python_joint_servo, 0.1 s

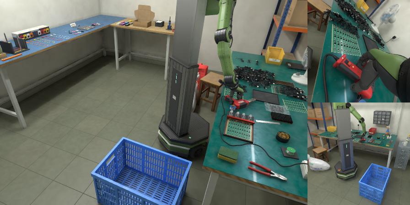R joints -44 32 55 25 24, 39 -459 787, 0 -16 -99, 100 5 0, 74, tips 15 5 124, 23 95 125, 6 94 125, -10 39 63. Torso joints 931. Base. Camera -1167 -1278 1594, 44 72 -54, 86 -50 4
arm.servo_j([-0.769, 0.558, 0.958, 0.437, 0.412])
arm.gripper.move(0.074)
arm.move_thumb(0.015, 0.005, 0.124)
arm.move_index(0.023, 0.095, 0.125)
arm.move_middle(0.006, 0.094, 0.125)
arm.move_ring(-0.010, 0.039, 0.063)
torso.move(0.931)
base.move(0.000, 0.000, 0.000)

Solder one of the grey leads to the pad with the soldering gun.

arm.servo_j([-0.769, 0.558, 0.958, 0.438, 0.413])
arm.gripper.move(0.067)
arm.move_thumb(0.015, 0.008, 0.125)
arm.move_index(0.023, 0.089, 0.125)
arm.move_middle(0.006, 0.089, 0.125)
arm.move_ring(-0.010, 0.040, 0.066)
